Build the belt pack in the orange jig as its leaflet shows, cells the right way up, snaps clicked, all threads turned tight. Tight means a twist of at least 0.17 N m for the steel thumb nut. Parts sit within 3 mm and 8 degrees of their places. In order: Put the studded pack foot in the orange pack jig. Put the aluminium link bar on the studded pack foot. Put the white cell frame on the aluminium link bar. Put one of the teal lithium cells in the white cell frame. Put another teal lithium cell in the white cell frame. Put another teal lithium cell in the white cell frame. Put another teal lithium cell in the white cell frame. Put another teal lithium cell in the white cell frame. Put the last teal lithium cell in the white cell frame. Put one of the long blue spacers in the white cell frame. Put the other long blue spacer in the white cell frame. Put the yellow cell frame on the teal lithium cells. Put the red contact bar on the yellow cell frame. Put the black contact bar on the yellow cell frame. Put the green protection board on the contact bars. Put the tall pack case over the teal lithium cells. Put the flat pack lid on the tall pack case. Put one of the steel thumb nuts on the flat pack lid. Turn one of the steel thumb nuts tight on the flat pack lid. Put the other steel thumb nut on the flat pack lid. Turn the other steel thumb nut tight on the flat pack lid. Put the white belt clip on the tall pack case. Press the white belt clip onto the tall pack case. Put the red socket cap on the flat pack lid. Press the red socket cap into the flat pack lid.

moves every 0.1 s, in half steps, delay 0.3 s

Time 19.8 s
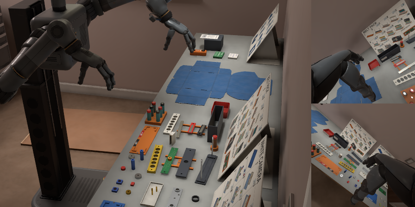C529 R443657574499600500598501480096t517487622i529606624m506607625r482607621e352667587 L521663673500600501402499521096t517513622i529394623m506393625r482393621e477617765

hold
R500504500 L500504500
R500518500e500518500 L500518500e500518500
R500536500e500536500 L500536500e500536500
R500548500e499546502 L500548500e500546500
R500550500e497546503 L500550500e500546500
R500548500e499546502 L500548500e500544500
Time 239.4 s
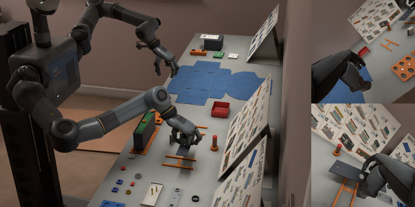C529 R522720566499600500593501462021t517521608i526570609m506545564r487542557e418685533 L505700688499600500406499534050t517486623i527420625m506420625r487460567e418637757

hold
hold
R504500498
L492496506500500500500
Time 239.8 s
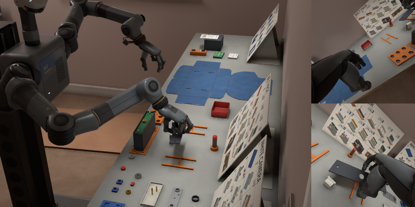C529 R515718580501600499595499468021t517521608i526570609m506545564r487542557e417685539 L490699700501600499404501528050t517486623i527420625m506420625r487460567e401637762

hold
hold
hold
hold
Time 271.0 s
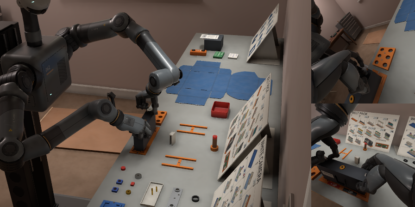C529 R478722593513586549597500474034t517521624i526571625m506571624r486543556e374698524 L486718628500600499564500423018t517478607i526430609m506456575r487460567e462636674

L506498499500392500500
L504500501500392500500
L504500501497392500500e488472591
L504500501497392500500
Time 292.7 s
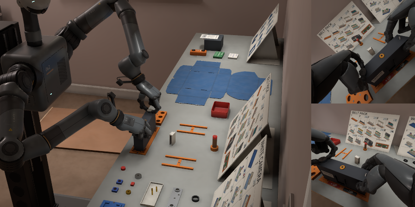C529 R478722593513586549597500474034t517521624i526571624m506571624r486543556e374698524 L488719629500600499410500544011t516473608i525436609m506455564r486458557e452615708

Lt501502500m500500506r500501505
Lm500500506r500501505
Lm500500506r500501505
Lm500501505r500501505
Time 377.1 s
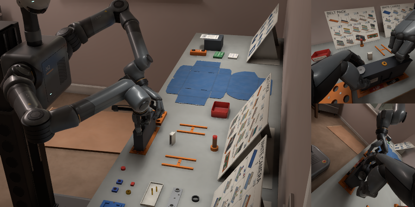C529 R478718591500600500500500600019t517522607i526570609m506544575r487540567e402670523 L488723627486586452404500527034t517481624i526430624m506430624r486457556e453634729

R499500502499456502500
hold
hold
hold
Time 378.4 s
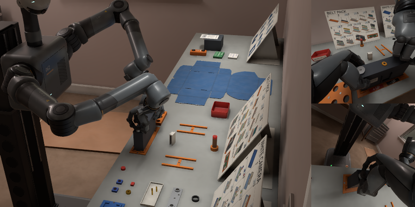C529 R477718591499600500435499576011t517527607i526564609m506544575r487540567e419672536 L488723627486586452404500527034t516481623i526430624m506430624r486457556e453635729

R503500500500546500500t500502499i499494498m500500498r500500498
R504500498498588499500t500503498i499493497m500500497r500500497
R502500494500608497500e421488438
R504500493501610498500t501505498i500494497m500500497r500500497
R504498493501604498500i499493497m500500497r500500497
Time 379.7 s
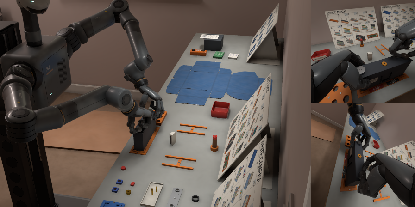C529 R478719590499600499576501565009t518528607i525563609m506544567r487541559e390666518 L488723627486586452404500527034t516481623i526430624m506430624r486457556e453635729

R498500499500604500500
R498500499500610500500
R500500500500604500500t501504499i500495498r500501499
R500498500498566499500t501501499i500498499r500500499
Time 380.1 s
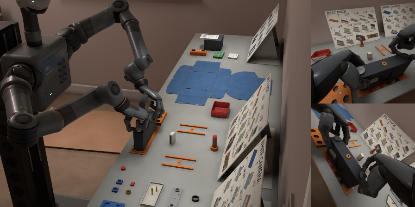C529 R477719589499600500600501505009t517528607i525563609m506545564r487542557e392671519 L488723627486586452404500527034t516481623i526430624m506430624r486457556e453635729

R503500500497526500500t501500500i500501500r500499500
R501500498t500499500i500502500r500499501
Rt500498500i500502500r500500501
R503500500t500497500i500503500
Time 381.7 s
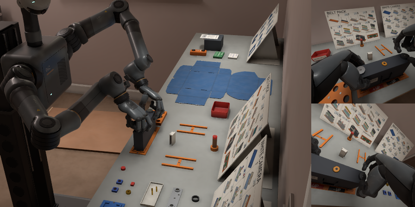C529 R477718590499600500583500445018t517522608i526570609m506544574r487540566e404679526 L488723627486586452404500527034t516481623i526430624m506430624r486457556e453635729

R504498501503406500500
R504498501503412500500
R504498501503416500500
R504500501502418501500
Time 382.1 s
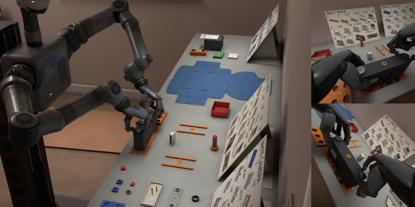C529 R477718590499600499597501525018t517522608i526570609m506544574r487540566e391670518 L488723627486586452404500527034t516481623i526430624m506430624r486457556e453635729

R503500503500416500500
R502500504500412500500
R499498504502406501500
R499500504502398501500
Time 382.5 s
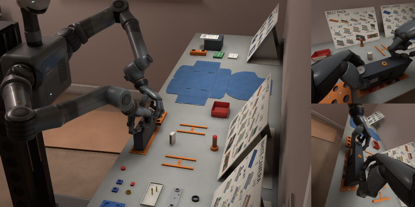C529 R478718590499600499563501577018t517522608i526570609m506544574r487540566e392665518 L488723627486586452404500527034t516481623i526430624m506430624r486457556e453635729

R499500504500392500500e582516552
R499502504499390502500
R497500503499396502500
R497502503499432502500
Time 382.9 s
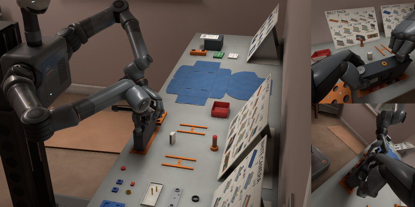C529 R478718591500600500500500600018t517522608i526570609m506544574r487540566e404669524 L488723627486586452404500527034t516481623i526430624m506430624r486457556e453635729

hold
hold
R500500497
hold
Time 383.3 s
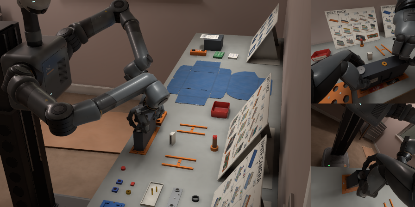C529 R478718592500600501439499579018t517522608i526570609m506544574r487540566e418671536 L488723627486586452404500527034t516481623i526430624m506430624r486457556e453635729

hold
Rt500505500i499495500
hold
R500502500i499495500
Rt500502500i499495500
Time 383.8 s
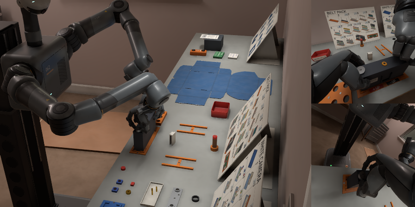C529 R477718591499600500435499576018t517522608i526570609m506544574r487540566e419671536 L488723627486586452404500527034t516481623i526430624m506430624r486457556e453635729

Ri500500499
Rt500499499i500498498
Rt501502498i500495497m500500497r500500498
Rt501505498i499492497r500500497
R501500498m500500497
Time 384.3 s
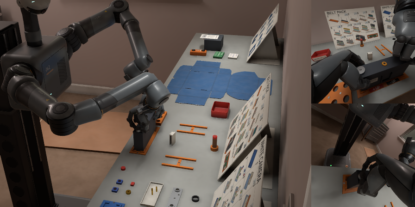C529 R477718592499600500435500576011t517527608i526565609m506544574r487540566e419671536 L488723627486586452404500527034t516481623i526430624m506430624r486457556e453635729

Rt500506499i499492498m500500497r500500497
Rm500500497r500500497
Rt501506498m500500497
Rm500500497r500500497
Ri499492496m500500497
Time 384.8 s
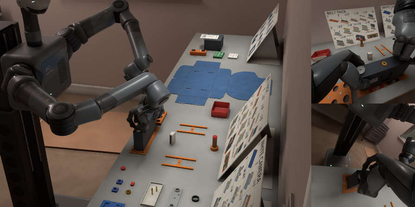C529 R477718592499600500435500576009t517528607i525563609m506544571r487540563e419671536 L488723627486586452404500527034t516481623i526430624m506430624r486457556e453635729

R503502497500522500500m500500497r500501497
R505502497500564500500e459492461
R504502495500594500500m500501498
R502502494500604500500m500501498r500501499
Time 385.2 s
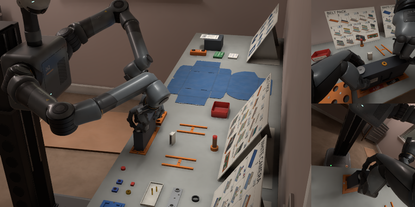C529 R477718592499600500435500576009t517528607i525563609m506544567r487540559e419671536 L488723627486586452404500527034t516481623i526430624m506430624r486457556e453635729

R504500493501602498500
R502500494501598498500
R502500494501592498500e440466469
R502500494501584498500
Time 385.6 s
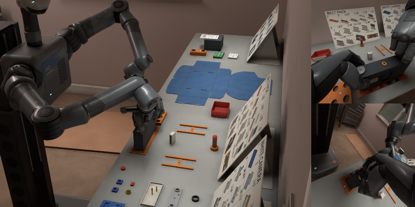C529 R478718591499600499488501599009t516529607i525563609m506545564r487541557e407669526 L488723627486586452404500527034t516481623i526430624m506430624r486457556e453635729

R501500496501580498500
R500502497500578500500
R500502497500578500500
R500502497501580498500
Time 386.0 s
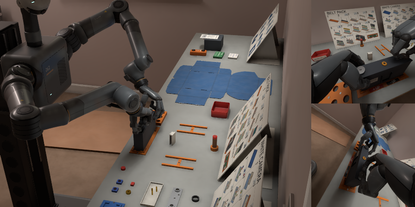C529 R478718590499600499553501585009t517529607i525562609m506545563r487542557e394664519 L488723627486586452404500527034t516481623i526430624m506430624r486457556e453635729

R498502499501584498500
R498502499500590500500
R498502499500596500500
R498502499500600500500
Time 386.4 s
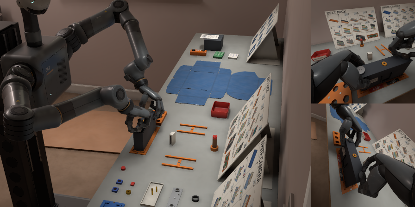C529 R478718589499600499591501542008t517529607i525562609m506545563r487542557e390664518 L488723627486586452404500527034t516481623i526430624m506430624r486457556e453635729

R500500500500580500500t501503499i500497498
R502500501498542499500t501500500i500500501
Rt500499500i500501500 Lt504468491i499516496m500517494
Rt501498500i500502500
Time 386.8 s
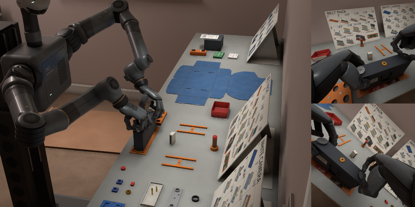C529 R477718589499600500597501474008t516529607i525562609m506545563r487542557e398673522 L488723627486587452404500527034t516481623i526430624m506430624r486457556e453635729

Rt501497500i500503500
Rt501497500i501503500
R500502500500500503500t501494500i501506500m500499504r500499504
Rt501494500m500500506r500499505
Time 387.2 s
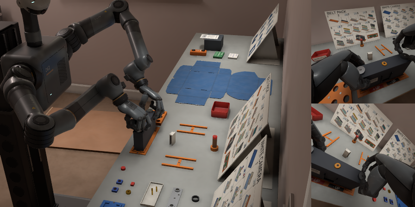C529 R477718589501600500590499457010t515527607i525563609m506545563r487542557e402675524 L488723627486587452404500527034t517481623i526430624m506430624r486457556e453635729

Rt501498500m500500506r500499505
Rm500500506r500499505
Rt500502500m500500505r500499505
R501498498m500499504
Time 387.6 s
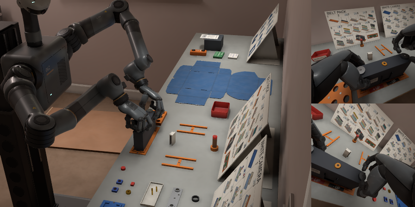C529 R477718589499600500590501457019t517521607i526569609m506544567r487541560e402675525 L488723627486586452404500527034t517481624i526430624m506431624r486457556e453635729

R503498500500476500500t500501500
R503500500500436500500
R503500500500410500500m500500501e437458464
R503498500500402500500
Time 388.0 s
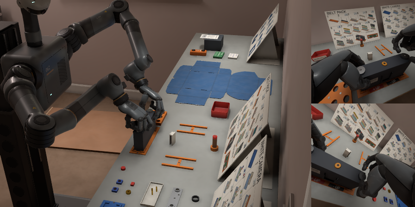C529 R477718589499600500590501457019t517522607i526570609m506544573r487540566e402675525 L488723627486586452404500527034t517481624i526430624m506431624r486457556e453635729

R503498500500406500500
R504500501503414500500
R504498501503418500500
R504498501501422498500
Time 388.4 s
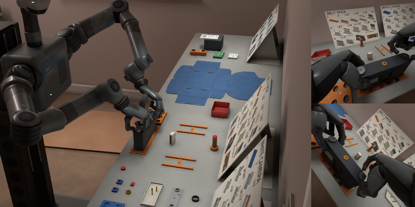C529 R477718589499600499599501513018t517522607i526570609m506543575r487540566e392668519 L488723627486587452404500527034t517481624i526431624m506431624r486457556e453635729

R503500503500422500500
R502500504502422501500
R502498504502418501500
R499500504500412500500
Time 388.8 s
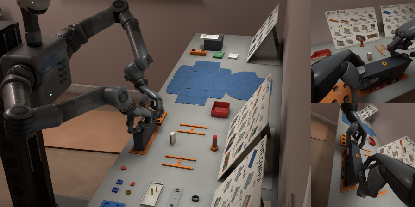C529 R478718590499600499574501568018t517523607i526570609m506544575r487540566e390663518 L488723627486586452404500527034t517481624i526431624m506431624r486457556e453635729

R499500504500406500500
R499502504499400502500
R497502503499396502500e579512555
R497500503499396502500
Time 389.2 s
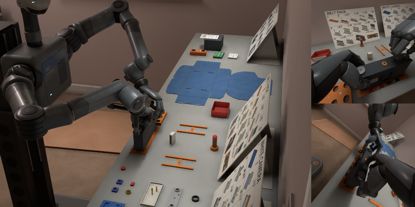C529 R478718590500600500522501598018t517523607i526570609m506544575r487540566e400666522 L488723627486587452404500527034t517481624i526431624m506431624r486457556e453635729

R499500502499418502500
R499502502499458502500
Lt502467490i499515496m500516494
hold
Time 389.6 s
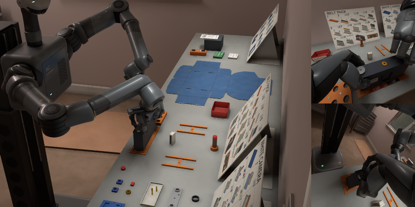C529 R478718591500600500450500587018t517523607i526570609m506544575r487540566e415669532 L488723627486586452404500527034t517481624i526431624m506431624r486457556e453635729

hold
hold
R500504500
R500506497t500503500i500497500
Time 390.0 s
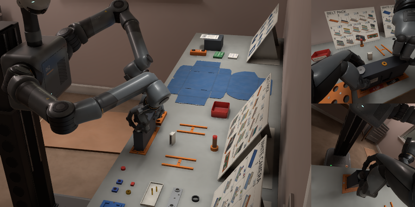C529 R477718591499600500435500576018t517523607i526570609m506544575r487540566e419670536 L488723627486586452404500527034t516481623i526430624m506431624r486457556e453635729

R500506497t500505500i499495500
hold
Rt500503500i499495500
Ri500501500
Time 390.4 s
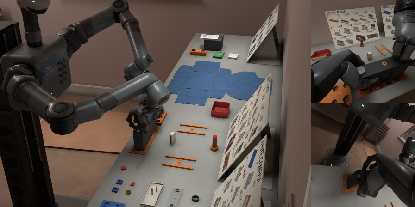C529 R477719591499600500435500576016t517524607i526568609m506544575r487540566e419670536 L488723627486586452404500527034t516481623i526431624m506431624r486457556e453635729

Rt500498500i500499500
Rt501505497i500492496m500500498r500501499
Rt502514494i499484492m500500497r500500497
Rt503520491i499480488
Rm500500497r500500497
Rt503520491i498479488m500500497r500500497
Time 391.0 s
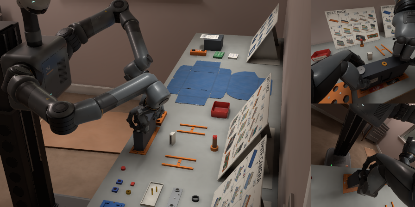C529 R477719591499600500435500576011t517527607i526565609m506544575r487540566e419670536 L488723627486586452404500527034t516481623i526430624m506431624r486457556e453635729

R502502501m500500497r500500497
Rm500500497r500500497
R503504500m500500497r500500497
hold
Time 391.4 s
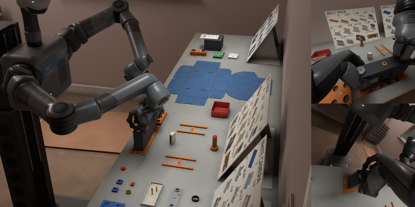C529 R477719591499600500435500576008t516529607i526564608m506544571r487540562e419670536 L488723627486586452404500527034t516481623i526430624m506431624r486457556e453635729

Rt506519491m500500497r500501498
R503504500500504500500
R504504501500532500500
R506504499500562500500m500501498r500501499e458496463
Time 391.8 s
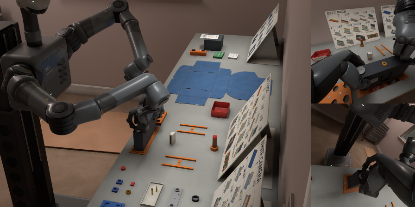C529 R477719591499600500435500576008t515530607i525564609m506544567r487540559e419670536 L488723627486586452404500527034t516481623i526430625m506430624r486457556e453635729

R504504498500576500500
R505504497500578500500
R505504497500578500500e439486458
R505504497501572498500
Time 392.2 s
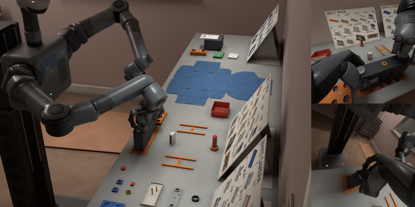C529 R477719591499600500448500585007t514530607i525563609m506544565r487541558e414670532 L488723627486586452404500527034t516481623i526430625m506431624r486457556e453635729

R504502498501546498500
hold
hold
hold
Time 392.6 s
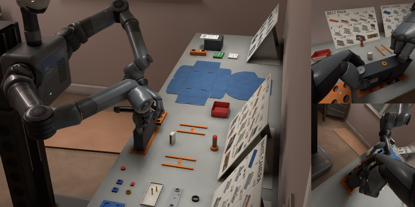C529 R477719591499600500507500600008t514530607i525563609m506545563r487542557e403667524 L488723627486586452404500527034t516481623i526430625m506430624r486457556e454634729

Rt508519490r500501499
hold
hold
R504504498498528499500
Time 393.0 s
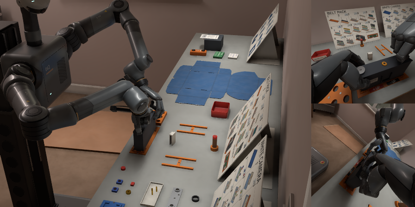C529 R477719591499600500514500599008t514530607i525563609m506545563r487542557e401667522 L488723627486586452404500527034t516481623i526430625m506430624r486457556e454634729

R504504495498556499500
R501504496500566500500
R504504495500564500500
R504502495500562500500
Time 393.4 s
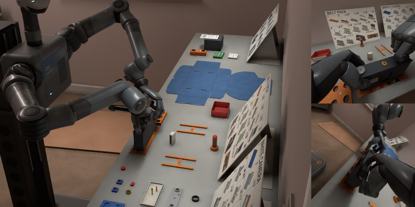C529 R478719591500600500527500596008t515529607i525563609m506545563r486543556e399666522 L488723627486586452404500527034t516481623i526430625m506430624r486457556e454634729

R503502497500556500500e476490491
R503502497500536500500
hold
R504502498500504500500
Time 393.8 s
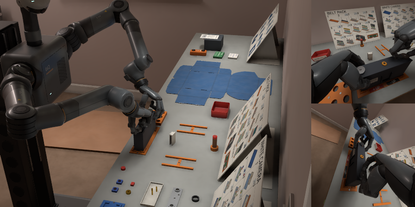C529 R477719590499600500567501574008t515530607i525563609m506545563r486543556e392663518 L488723627486586452404500527034t516481623i526430625m506430624r486457556e454634729

hold
hold
R503502497500524500500
R501502496500548500500
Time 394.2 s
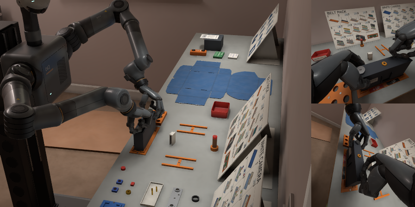C529 R478719590499600500575501567008t515530607i525563609m506545563r486543556e390662518 L488723627486586452404500527034t516481623i526430625m506430624r486457556e454634729

R501504496500560500500
R501502496500564500500
R501502496500566500500
R501502496500564500500
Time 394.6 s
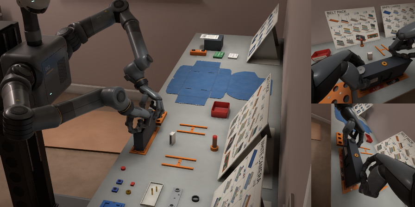C529 R477719590499600500585501553008t515530607i525563609m506545563r486543556e389663518 L488723627486586452404500527034t516481623i526430625m506430624r486457556e454634729

R501502496500542500500t509520490e521510509 Lt504468490i499516495
R503502497498518499500
hold
hold
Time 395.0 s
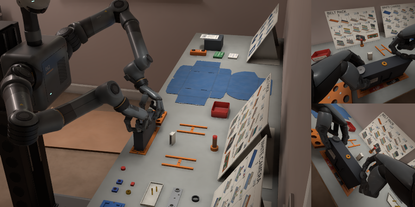C529 R477719590500600500600500507008t514530607i525562609m506545563r486543556e392669519 L488723627486586452404500527034t516481623i526430625m506430624r486457556e454634729

hold
R500504497500538503500
R500504497500574503500
R498504499500590500500
R498504499500588500500
